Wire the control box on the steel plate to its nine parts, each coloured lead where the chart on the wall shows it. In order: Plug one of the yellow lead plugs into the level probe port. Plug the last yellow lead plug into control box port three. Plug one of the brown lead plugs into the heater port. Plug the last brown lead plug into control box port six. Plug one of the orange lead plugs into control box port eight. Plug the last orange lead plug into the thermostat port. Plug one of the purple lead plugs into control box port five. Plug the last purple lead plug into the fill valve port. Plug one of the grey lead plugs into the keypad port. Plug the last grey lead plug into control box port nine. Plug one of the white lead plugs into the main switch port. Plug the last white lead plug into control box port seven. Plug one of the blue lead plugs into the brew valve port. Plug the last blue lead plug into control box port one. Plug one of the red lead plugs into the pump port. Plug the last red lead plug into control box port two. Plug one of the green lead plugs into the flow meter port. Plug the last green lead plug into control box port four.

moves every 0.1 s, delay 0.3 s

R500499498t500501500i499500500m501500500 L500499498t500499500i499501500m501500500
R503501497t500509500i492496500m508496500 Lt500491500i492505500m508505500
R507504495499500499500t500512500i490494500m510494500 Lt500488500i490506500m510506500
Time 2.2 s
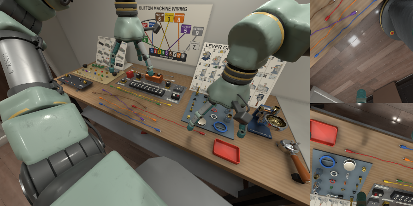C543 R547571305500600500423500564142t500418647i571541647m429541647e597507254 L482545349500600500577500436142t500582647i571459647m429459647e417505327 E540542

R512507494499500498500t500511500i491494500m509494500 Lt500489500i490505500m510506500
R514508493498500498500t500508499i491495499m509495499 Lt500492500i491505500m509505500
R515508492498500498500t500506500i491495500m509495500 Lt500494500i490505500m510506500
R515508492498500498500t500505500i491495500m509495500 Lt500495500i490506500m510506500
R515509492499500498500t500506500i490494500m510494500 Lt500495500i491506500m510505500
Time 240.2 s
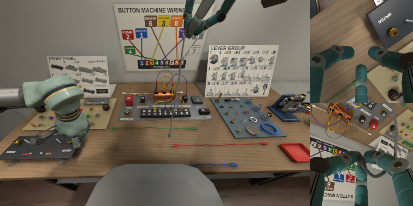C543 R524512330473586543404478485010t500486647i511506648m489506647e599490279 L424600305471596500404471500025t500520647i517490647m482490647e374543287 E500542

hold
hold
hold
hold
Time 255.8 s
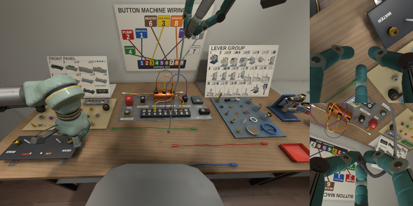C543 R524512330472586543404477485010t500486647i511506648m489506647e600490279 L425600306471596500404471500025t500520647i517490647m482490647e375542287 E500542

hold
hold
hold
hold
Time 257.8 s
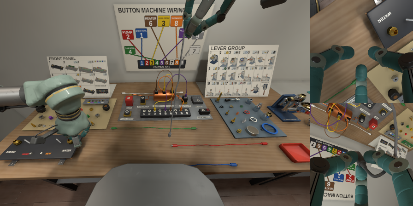C543 R524512330472586543404477485010t500486647i511506648m489506647e600490279 L425600306471596500404471500025t500520647i517490647m482490647e375542287 E500542

hold
hold
hold
hold
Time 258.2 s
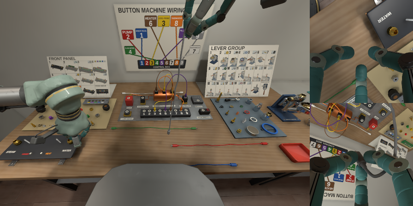C543 R524512330472586543404477485010t500486647i511506648m489506647e600490279 L425600306471596500404471500025t500520647i517490647m482490647e375542287 E500542

hold
hold
hold
hold
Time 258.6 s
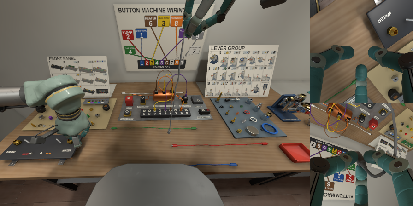C543 R524512330472586543404477485010t500486647i511506648m489506647e600490279 L425600306471596500404471500025t500520647i517490647m482490647e375542287 E500542

hold
hold
hold
hold
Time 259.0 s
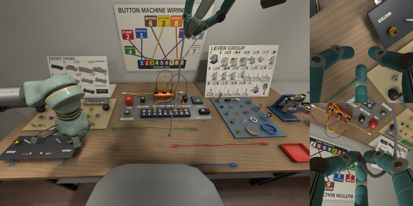C543 R524512330472586543404477485010t500486647i511506648m489506647e600490279 L425600306471596500404471500025t500520647i517490647m482490647e375542287 E500542

hold
hold
hold
hold
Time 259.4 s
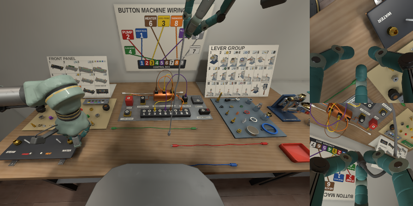C543 R524512330472586543404477485010t500486647i511506648m489506647e600490279 L425600306471596500404471500025t500520647i517490647m482490647e375542287 E500542

hold
hold
hold
hold
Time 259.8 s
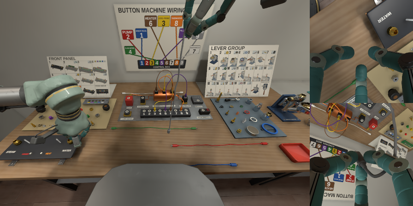C543 R524512330472586543404477485010t500486647i511506648m489506647e600490279 L425600306471596500404471500025t500520647i517490647m482490647e375542287 E500542

hold
hold
hold
hold
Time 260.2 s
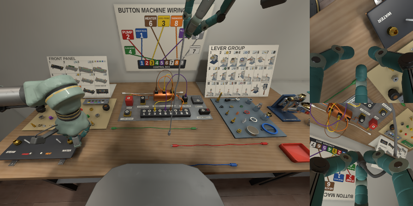C543 R524512330472586543404477485010t500486647i511506648m489506647e600490279 L425600306471596500404471500025t500520647i517490647m482490647e375542287 E500542

hold
hold
hold
hold
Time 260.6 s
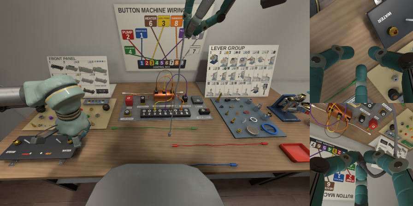C543 R524512330472586543404477485010t500486647i511506648m489506647e600490279 L425600306471596500404471500025t500520647i517490647m482490647e375542287 E500542

hold
hold
R503501499
R516511499499501499500
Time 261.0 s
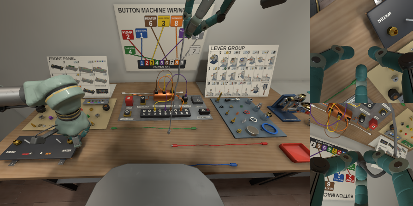C543 R524512330472586543404477485010t500486647i511506648m489506647e600490279 L425600306471596500404471500025t500520647i517490647m482490647e375542287 E500542

R532523499498501498500
R545532499497501497500
R551537498497501496500e538527493 L502498499
R551539497497501496500e537529492
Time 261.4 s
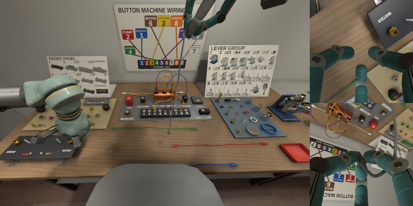C543 R525513330473586543404477485010t500486647i511506648m489506647e600490279 L425600306471596500404471500025t500520647i517490647m482490647e375542287 E500542

R549540496496501495500e534529492
R547541495495502493500e529525491
R545542495493502492500
R544542494493502491500
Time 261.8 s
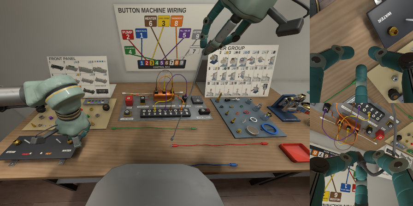C543 R540525330476588541403480487010t500486647i511506648m489506647e612498276 L425600306471596500404471500025t500520647i517490647m482490647e374542287 E500542

R543543494492502491500
R543543493493502490500
R543543493493503491500e518522492
R544543492493503491500
